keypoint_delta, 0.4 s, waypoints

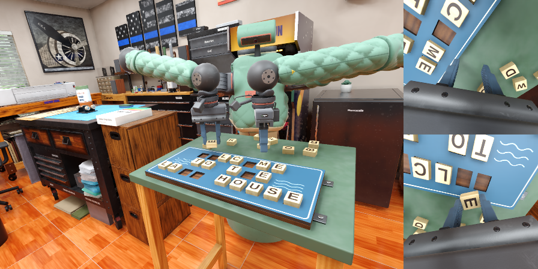R 11 233 661, 0 100 0, -99 0 15, 35. L 170 243 602, 0 100 -1, 20 1 98, 46. Base. Camera 297, -3 30 95, 100 10 0

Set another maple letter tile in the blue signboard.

R478501445472500471529501526 L518500573472500502526500502 B500500500
